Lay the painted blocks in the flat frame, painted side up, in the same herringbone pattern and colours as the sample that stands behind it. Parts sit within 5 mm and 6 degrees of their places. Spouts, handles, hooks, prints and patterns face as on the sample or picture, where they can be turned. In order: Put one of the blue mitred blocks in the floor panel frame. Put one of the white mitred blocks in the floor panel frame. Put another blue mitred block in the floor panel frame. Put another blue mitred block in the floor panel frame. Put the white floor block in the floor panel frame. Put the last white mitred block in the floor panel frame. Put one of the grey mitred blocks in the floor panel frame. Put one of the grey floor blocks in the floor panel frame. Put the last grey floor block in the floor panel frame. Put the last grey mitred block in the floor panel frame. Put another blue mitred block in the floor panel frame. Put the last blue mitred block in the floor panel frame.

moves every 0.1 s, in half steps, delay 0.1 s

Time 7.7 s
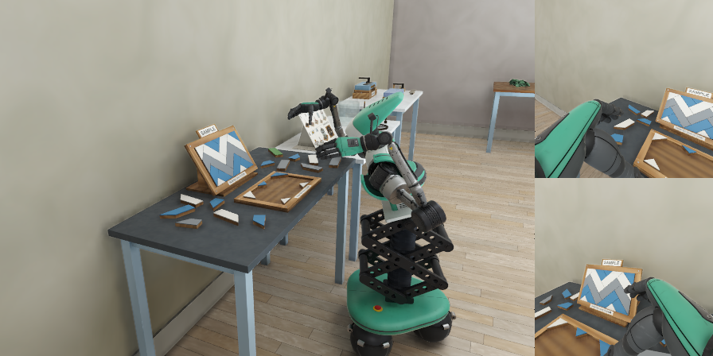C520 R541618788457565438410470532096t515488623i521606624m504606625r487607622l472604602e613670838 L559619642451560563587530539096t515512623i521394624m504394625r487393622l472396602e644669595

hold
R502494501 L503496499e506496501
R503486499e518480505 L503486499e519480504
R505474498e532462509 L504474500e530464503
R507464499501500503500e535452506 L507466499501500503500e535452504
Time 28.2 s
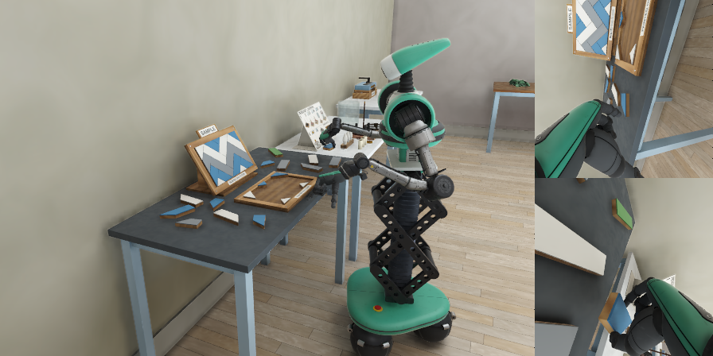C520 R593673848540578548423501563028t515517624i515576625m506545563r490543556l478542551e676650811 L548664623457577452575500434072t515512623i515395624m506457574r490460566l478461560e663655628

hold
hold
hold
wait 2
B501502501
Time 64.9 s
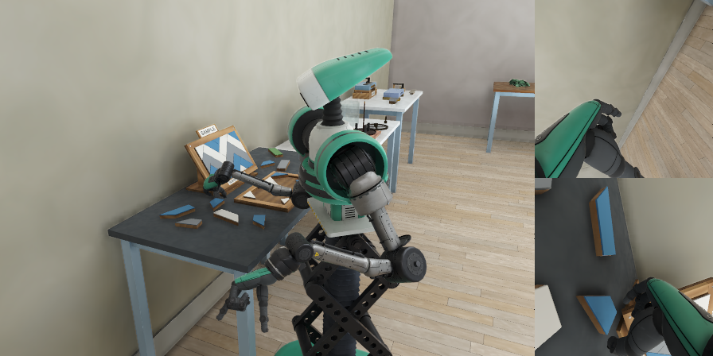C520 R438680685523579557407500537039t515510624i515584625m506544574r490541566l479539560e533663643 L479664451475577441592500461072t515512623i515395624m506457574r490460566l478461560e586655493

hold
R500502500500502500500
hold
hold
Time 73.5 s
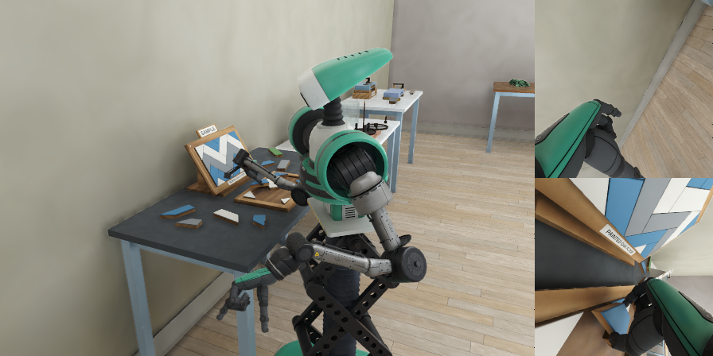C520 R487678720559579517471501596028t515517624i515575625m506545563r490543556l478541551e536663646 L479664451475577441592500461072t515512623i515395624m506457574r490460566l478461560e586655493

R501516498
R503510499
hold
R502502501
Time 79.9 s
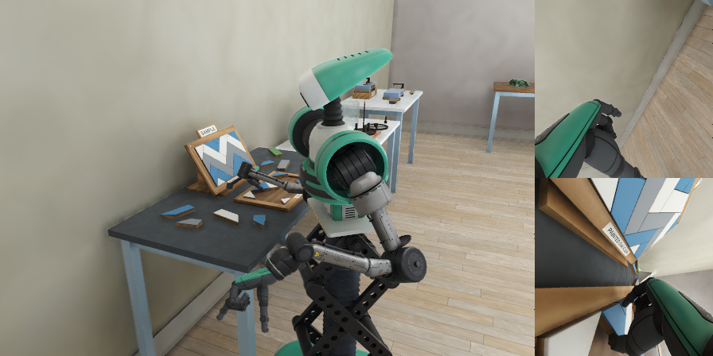C520 R488683719554577534471480593032t515514625i515577626m506545563r490543556l478541551e547662647 L479664451475577441592500461072t515512623i515395624m506457574r490460566l478461560e586655493

R497500510m500500506r500497504l500499503
R500496504t500497500m500500506r500498507l501498506
R500492500t500500499m500500506
R500484500t500501500m500499505r500500504l500500503
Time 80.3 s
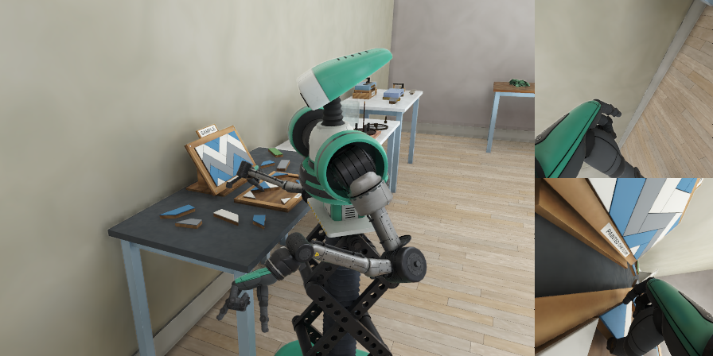C520 R488683721554577534471480593041t515508624i514583626m506544569r490540562l479540556e546662648 L479664451475577441592500461072t515512623i515395624m506457574r490460566l478461560e586655493

R498474499t500501500l500500502
R487466486499494502500m500500502r500500502l500500502
R472464468497484501500t500501500
R450478446496474500500
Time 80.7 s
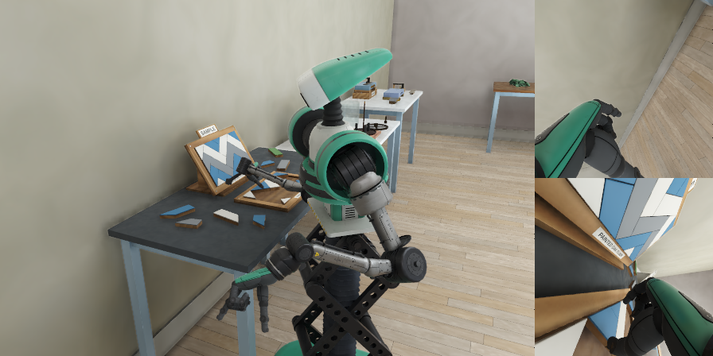C520 R486678720553577534469480593039t515509624i514584626m506543574r490540565l479540558e545662648 L479664451475577441592500461072t515512623i515395624m506457574r490460566l478461560e586655493

R429492427493468501500e491502492
R412498416493468501500e474502492
R404498413491470500500
R398500417491476500500
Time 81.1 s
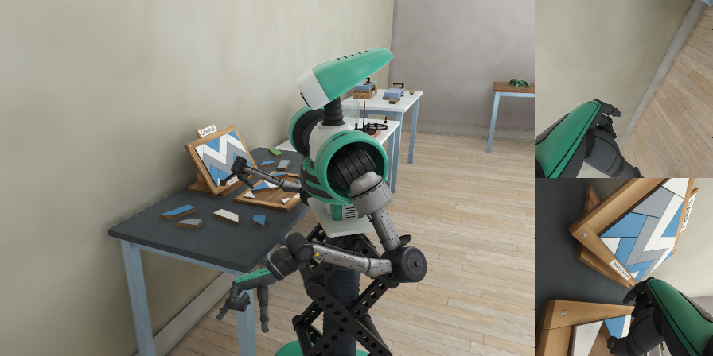C520 R472675706545579542449484585039t515510624i514584626m506544574r490540566l479540559e542663647 L479664451475577441592500461072t515512623i515395624m506457574r490460566l478461560e586655493

R394500419491480500500
R392498423491484500500
R390498426491488500500
R387500431491492500500
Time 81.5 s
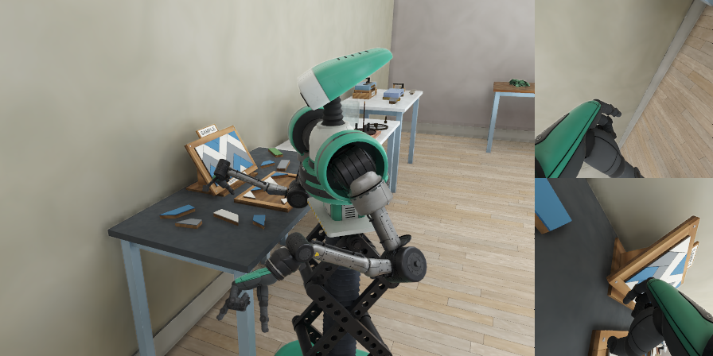C520 R445675686539582543436490576039t515510624i514584626m506544574r490540566l479540559e521661641 L479664451475577441592500461072t515512623i515395624m506457574r490460566l478461560e586655493

R384500437489494499500
R382506440488496500500
R380514444490498501500e399444471
R387520448491498500500e407434486
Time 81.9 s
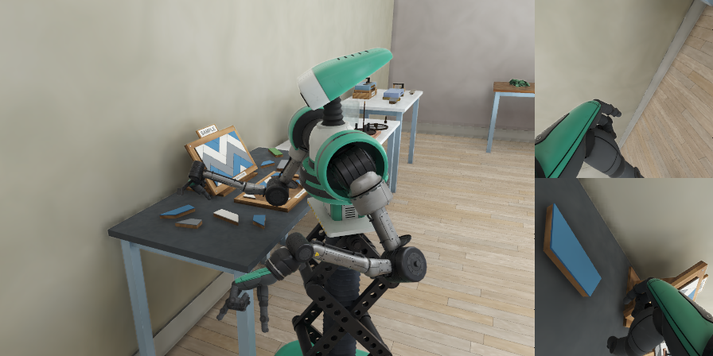C520 R423675674538584539433496574039t515510624i514584626m506544574r490540566l479540559e504655635 L479664451475577441592500461072t515512623i515395624m506457574r490460566l478461560e586655493

R401522460493500501500e415428488
R430520474495500502500
R457514483
R482508492
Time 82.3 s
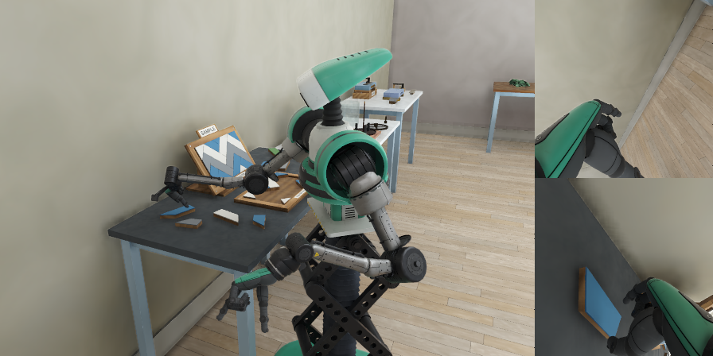C520 R401680664539585536433500574039t515510624i514584626m506544574r490540566l479540559e483638631 L479664451475577441592500461072t515512623i515395624m506457574r490460566l478461560e586655493

R494504499
R499502502497500501500
hold
hold
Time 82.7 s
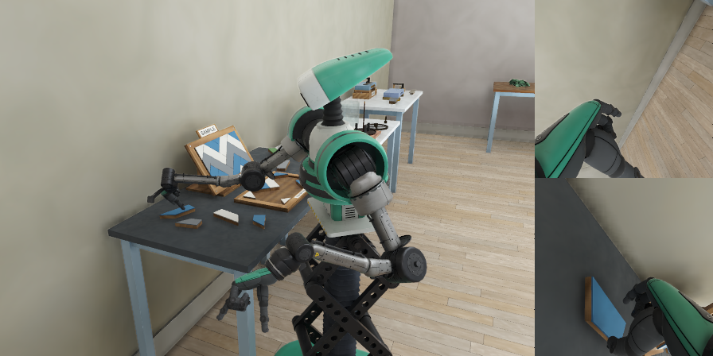C520 R399681663539585535433501574039t515510624i514584626m506544574r490540566l479540559e483638631 L479664451475577441592500461072t515512623i515395624m506457574r490460566l478461560e586655493

hold
hold
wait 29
R501518498
R502534497t500502500i501499500
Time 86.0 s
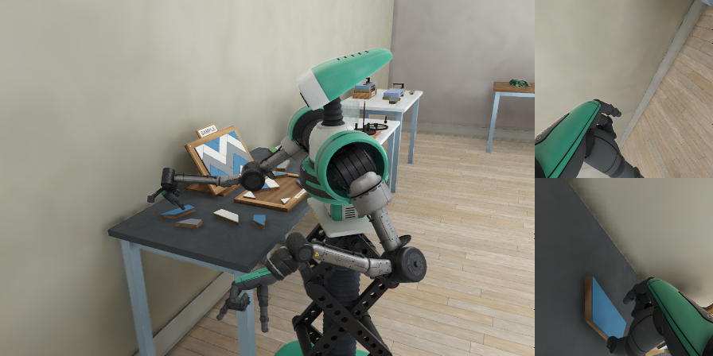C520 R400682663539586534433501574039t515510624i514584626m506544574r490540566l479540559e483638630 L479664451475577441592500461072t515512623i515395624m506457574r490460566l478461560e586655493

R502530497t500508500i501493500
R500516500t500512500i500489500
R500506500t500511500i500489500
Rt500502499i500497499
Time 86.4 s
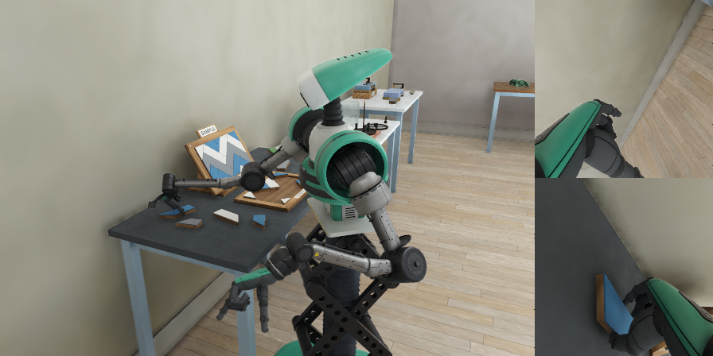C520 R400687663539586535433501574029t515517625i515577626m506544574r490540566l479540559e483638630 L479664451475577441592500461072t515512623i515395624m506457574r490460566l478461560e586655493

Rt501508499i502490498m500500497r500500498l500500498
Rt501516497i502483496r500500497
Rt501517497m500500497l501500497
Rt502520496i502481496m500500497r500500497
Rm500500497r500500497l501501498
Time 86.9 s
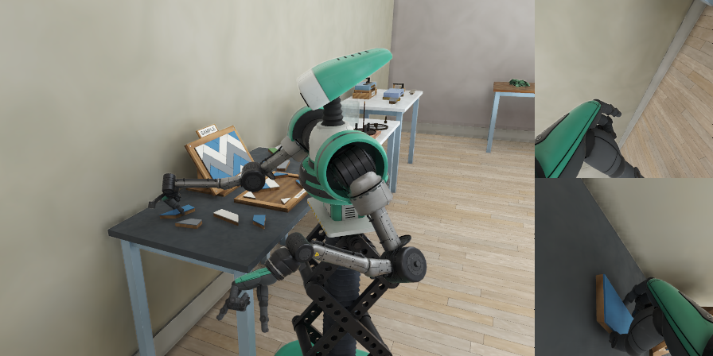C520 R400687663539586535433501574028t515517624i515576625m506544571r490540563l479540556e483638630 L479664451475577441592500461072t515512623i515395624m506457574r490460566l478461560e586655493

Rm500500497r500500497l500500498
Rm500500497r500500497l500500498
hold
Rm500500497r500501497l500501498
hold
R500490500
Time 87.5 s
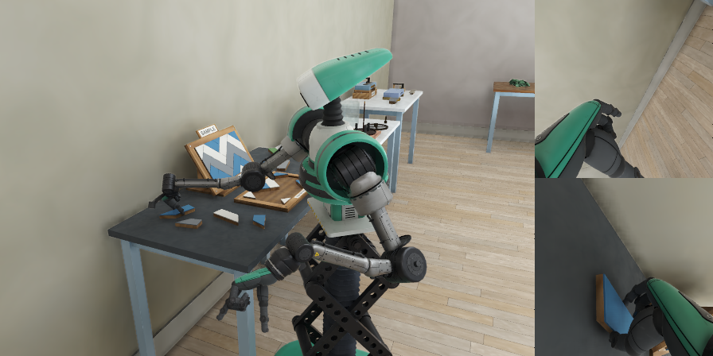C520 R400687663539586535433501574028t515517624i516576625m506544565r490541558l479540553e483638630 L479664451475577441592500461072t515512623i515395624m506457574r490460566l478461560e586655493

R500478500m500501498r499501499l500501499
R503462499500496500500
R509450496501492498500
R525450489501482498500r500501499e537538516
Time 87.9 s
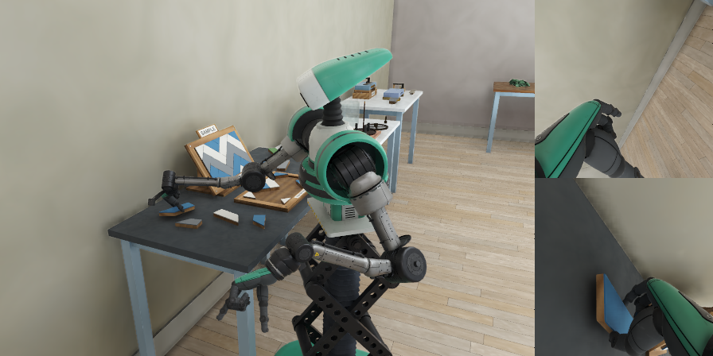C520 R400681663538586535431501572028t516517624i516576625m506545563r490542557l478542551e485640631 L479664451475577441592500461072t515512623i515395624m506457574r490460566l478461560e586655493

R542456478500468500500e561558526
R559474469500454500500
R571488464500446500500
R577498461501442498500
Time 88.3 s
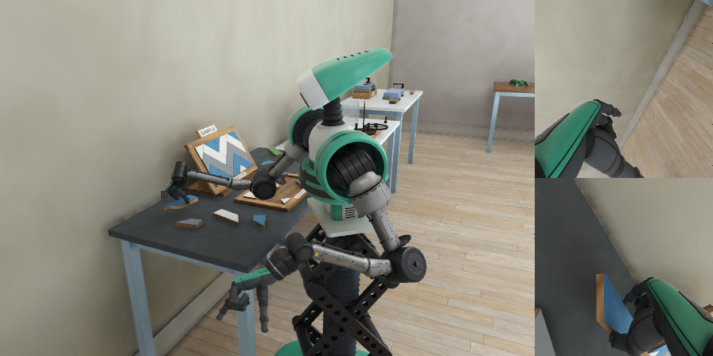C520 R409673658527586544414500551028t516517624i516576625m506545563r490542556l478542551e502654637 L479664451475577441592500461072t515512623i515395624m506457574r490460566l478461560e586655493

R577500461501440498500
R576502463501440498500
R576502463500440500500
R576500463498440499500
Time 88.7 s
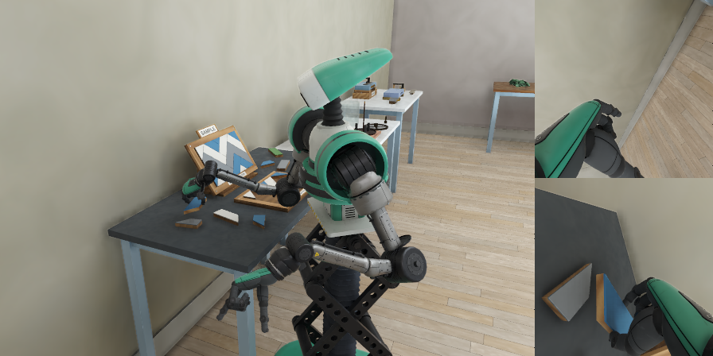C520 R423673651508585552401500514028t516517624i516576625m506545563r490542556l478542551e520661643 L479664451475577441592500461072t515512623i515395624m506457574r490460566l478461560e586655493

R577500466499442497500
R572504467499444497500
R563510469498450499500
R547512478500462500500
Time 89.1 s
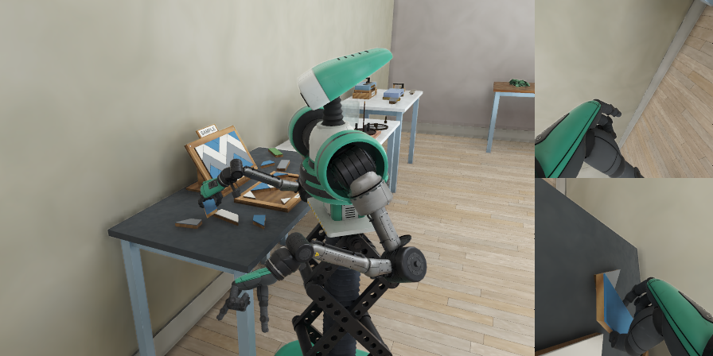C520 R440674642483585549406501466028t516517624i516576625m506545563r490542556l478542551e547659656 L479664451475577441592500461072t515512623i515395624m506457574r490460566l478461560e586655493

R530512487500476500500
R515510494498488499500
hold
hold
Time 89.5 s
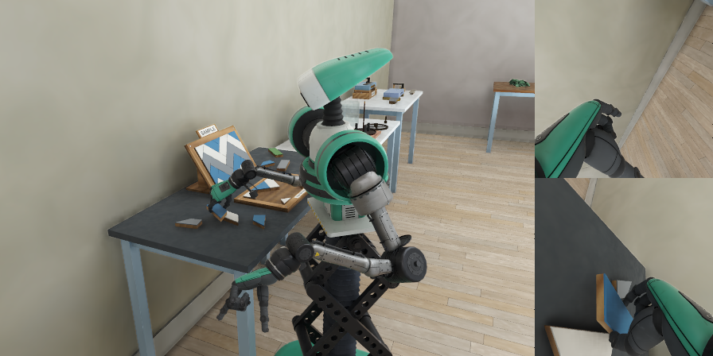C520 R446676639475586546412501452028t516517624i516576625m506545563r490542556l478542551e553656660 L479664451475577441592500461072t515512623i515395624m506457574r490460566l478461560e586655493

hold
hold
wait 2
B498498499
B494495498
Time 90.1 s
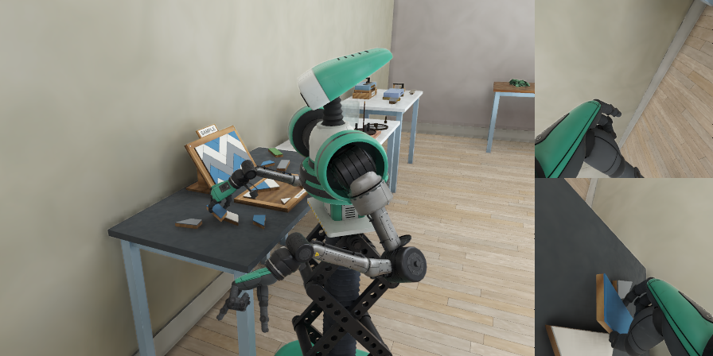C520 R446676640476586545412501452028t516517624i516576625m506545563r490542556l478542551e553656660 L479664451475577441592500461072t515512623i515395624m506457574r490460566l478461560e586655493

B489491496
B484487493
B479482491
B475479490
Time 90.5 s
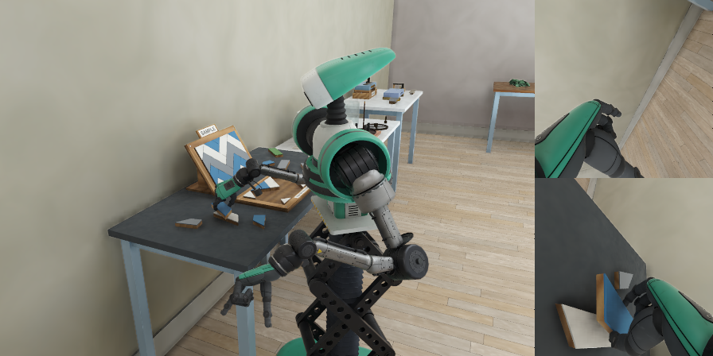C520 R453676648477586546411501454028t516517624i516576625m506545563r490542556l478542551e561656666 L482664459474577442591500459072t515512623i515395624m506457574r490460566l478461560e591655499

B472476489
B468473487
B465471485
B463469484
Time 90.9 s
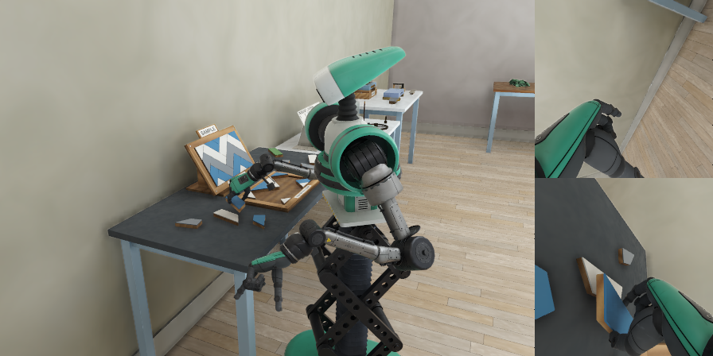C520 R466676663478586547410501457028t516517624i516576625m506545563r490542556l478542551e572656676 L489664473472577442590500456072t515512623i515395624m506457574r490460566l478461560e597655507

B461468484
B460467484
B460466483
B460466483
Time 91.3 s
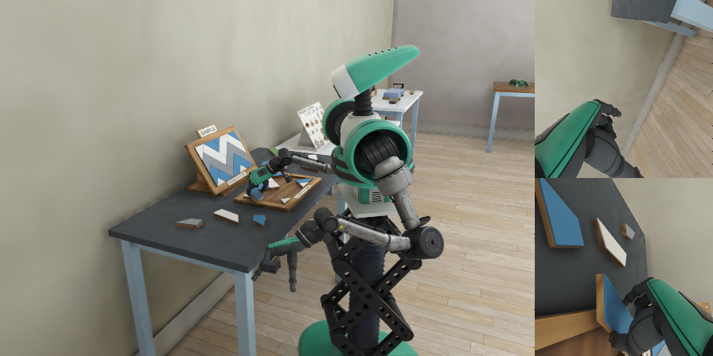C520 R486676683480586548408501461028t516517624i516576625m506545563r490542556l478542551e592656690 L500664492469577444588500452072t515512623i515395624m506457574r490460566l478461560e609655521

B460467484
B461468484
B464470485
R499498497 B466472486
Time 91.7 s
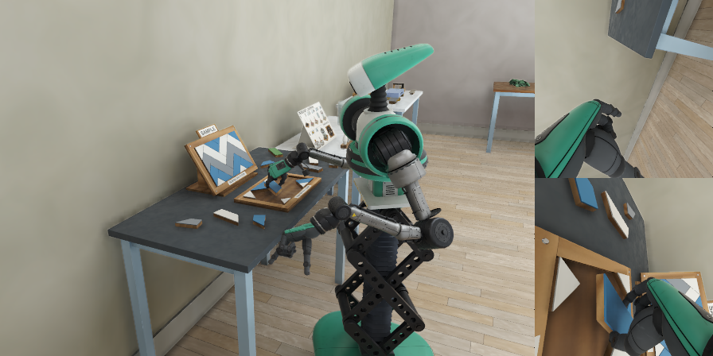C520 R507676703483586548406501466028t516517624i516576625m506545563r490542556l478542551e614656705 L511664512466577445585500448072t515512623i515395624m506457574r490460566l478461560e622655535

B469475488
B473477489
B478481490
B482484492
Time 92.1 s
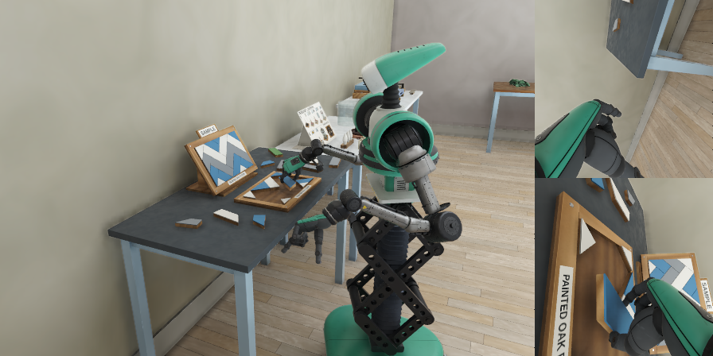C520 R525676718485586549405500469028t516517624i516576625m506545563r490542556l478542551e634656717 L522663527464576447583500444072t515512623i515395624m506457574r490460566l478461560e635655547

B486488494
B491492497
hold
hold
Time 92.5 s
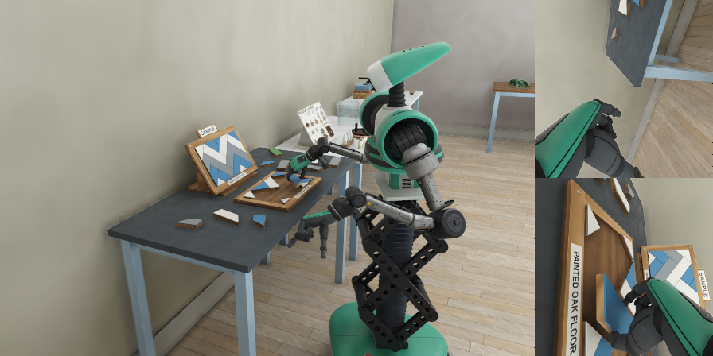C520 R531676723485586549404500471028t516517624i516576625m506545563r490542556l478542551e639656720 L525663531463576447582500443072t515512623i515395624m506457574r490460566l478461560e638655550

hold
hold
hold
hold
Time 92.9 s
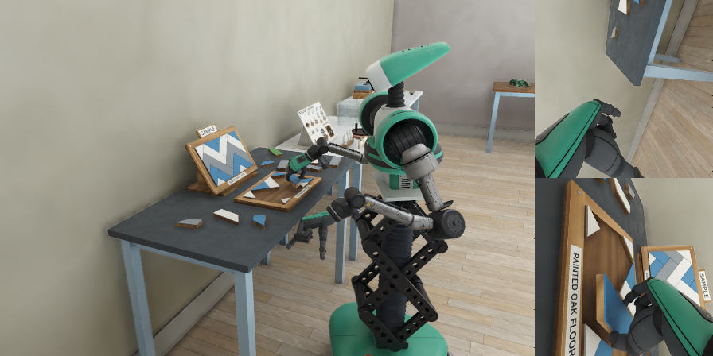C520 R530676722485586549404501471028t516517624i516576625m506545563r490542556l478542551e639656720 L524664531464577447582500443072t515512623i515395624m506457574r490460566l478461560e638655550

hold
hold
hold
hold
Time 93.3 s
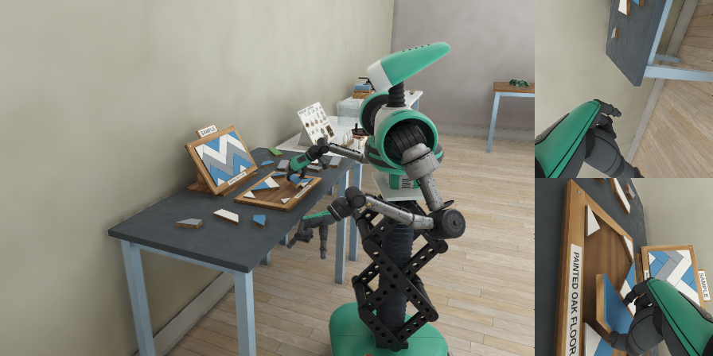C520 R530676722485586549404501471028t516517624i516576625m506545563r490542556l478542551e639656720 L524664531463577447582500443072t515512623i515395624m506457574r490460566l478461560e638655550

hold
hold
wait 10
R503512499500502500500
R504522500
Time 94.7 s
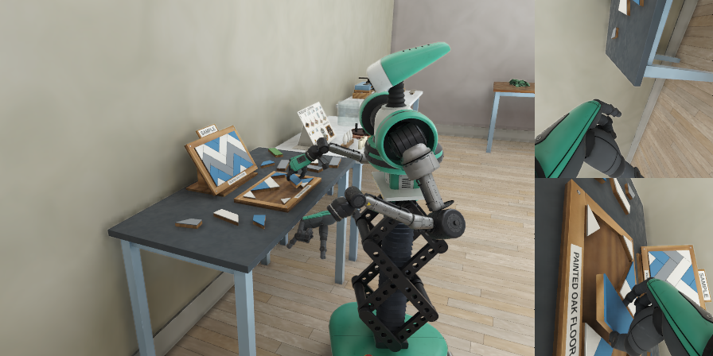C520 R530676722485586549404501471028t516517624i516576625m506545563r490542556l478542551e639656720 L524664531463577447582500443072t515512623i515395624m506457574r490460566l478461560e638655550

R504524500
R501520498501500498500
R497516498504500489500
R492512498507500479500
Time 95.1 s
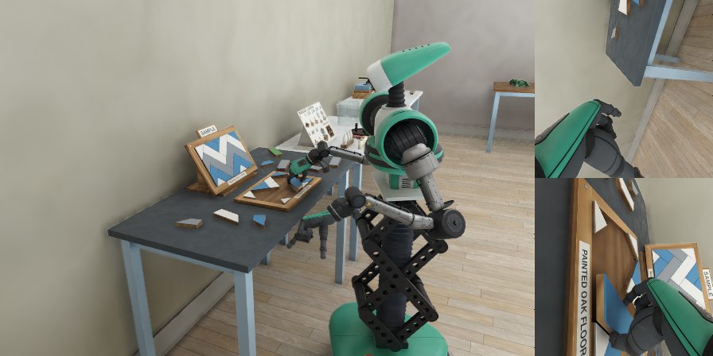C520 R531681722486586550404501471028t516517624i516576625m506545563r490542556l478542551e641656719 L525664531463577447582500443072t515512623i515395624m506457574r490460566l478461560e638655550

R492508498508500474500
R495506497507500476500
R498502499504500484500
hold
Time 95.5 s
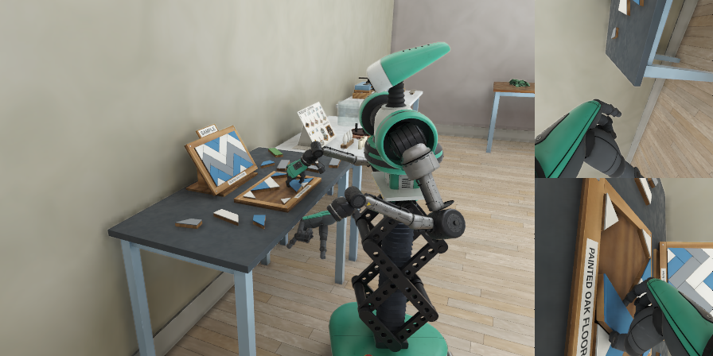C520 R530683722501584554406519472028t516517624i516576625m506545563r490542556l478542551e631658721 L524664531463577447582500443072t515512623i515395624m506457574r490460566l478461560e638655550

hold
hold
hold
hold
hold
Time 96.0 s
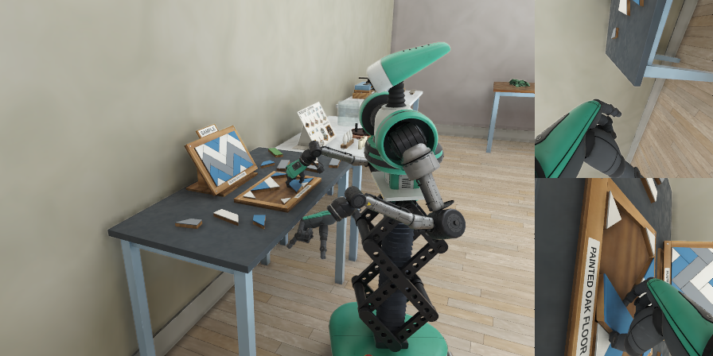C520 R530683722503584555406522472028t516517624i516576625m506545563r490542556l478542551e629658721 L524664531463577447582500443072t515512623i515395624m506457574r490460566l478461560e638655550

R500498500
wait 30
Rt502520496i501482497r500501500
hold
hold
hold
